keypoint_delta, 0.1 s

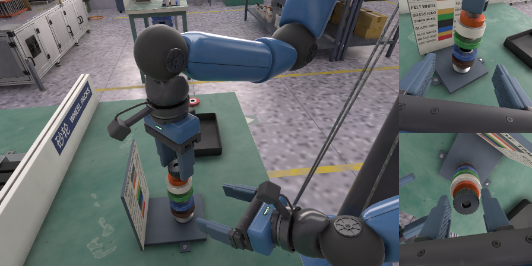R -60 348 344, 0 100 0, -73 0 68, 46. L 18 411 290, -77 35 54, 57 0 82, 85. Camera 531, -3 62 79, 100 4 0

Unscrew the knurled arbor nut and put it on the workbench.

R500501500472499526527499474
